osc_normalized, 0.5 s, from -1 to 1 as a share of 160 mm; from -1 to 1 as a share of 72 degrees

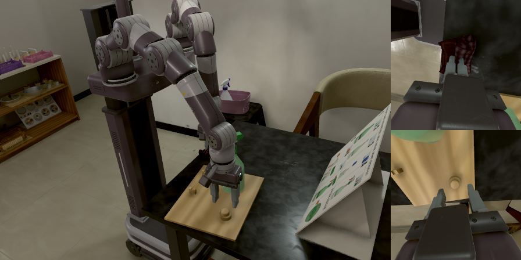R 543 -304 829, 0 0 -100, 99 13 0, 53. L 307 -20 770, -15 6 -99, 99 1 -15, 8. Base. Camera 926 -914 1488, -53 69 -49, 82 56 -10

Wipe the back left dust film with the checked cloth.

[0.000, 0.000, 0.000, 0.000, 0.000, 0.000, -0.14, 0.650, 0.003, -0.014, -0.085, -0.083, 0.002, 0.88, 0.000, 0.000, 0.000]
